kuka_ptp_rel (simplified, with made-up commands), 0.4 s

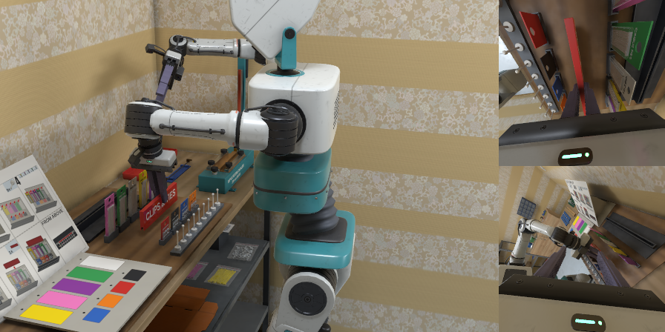R joints 111 61 -108 80 -24 77 -11, 498 -213 1151, -1 85 -53, 38 -49 -79, 78. L joints 93 6 -110 81 -76 56 -25, 454 -81 885, -3 -28 -96, 100 -9 0, 12. Torso joints 392. Base. Camera -162 1564 1623, 19 -92 -34, -98 -21 1

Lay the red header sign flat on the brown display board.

R: PTP_REL {A1 -0.02, A2 -0.02, A3 0.01, A4 -0.05, A5 0.01, A6 0.02, A7 -0.01}
L: PTP_REL {A1 -0.40, A2 -0.09, A3 -0.19, A4 -0.30, A5 -0.20, A6 -0.25, A7 -0.17}
L: GRIP(9.1)
